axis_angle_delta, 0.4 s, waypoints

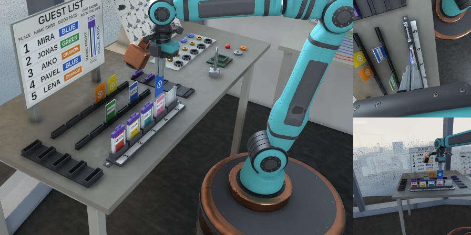R 448 187 975, 0 0 -100, -100 9 0, 1. Camera -102 1331 1666, 32 -76 -57, -91 -42 6

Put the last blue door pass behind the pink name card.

position: -0.1 0.0 -2.6; rotation: 0.82 0.58 0.03 0.2; gripper: 0.0
